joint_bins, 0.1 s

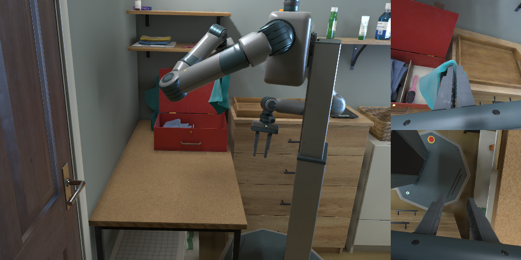R joints -39 4 -36 133 -10 -89 -79, 129 -30 852, 5 19 -98, 95 30 11, 44. L joints 59 16 -59 141 61 -81 58, 373 -130 1273, 9 -77 -63, -81 -43 40, 4. Torso joints 928. Base. Camera -142 1571 1548, 34 -88 -34, -93 -37 2

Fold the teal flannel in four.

128 128 128 128 128 128 128 87 128 128 128 128 128 128 128 0 128 128 128 128
